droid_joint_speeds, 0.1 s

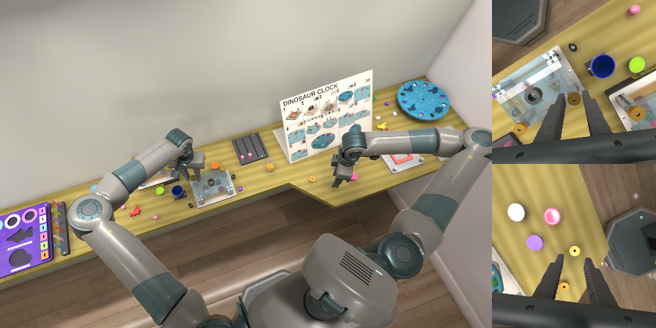R joints 97 72 -104 136 -94 83 10, 409 -351 929, 0 0 -100, -81 58 0, 38. L joints 100 30 -110 94 -82 75 36, 641 152 934, -1 0 -100, 43 90 0, 32. Torso joints 705. Base. Camera 61 143 2041, 44 -16 -88, -40 -92 -3

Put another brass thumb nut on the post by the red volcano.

[0.00, 0.00, 0.00, 0.00, 0.00, 0.00, 0.00, 0.70, 0.05, -0.02, -0.07, -0.02, 0.05, -0.05, 2.05, 0.75, 0.000, 0.000, 0.000, 0.00]
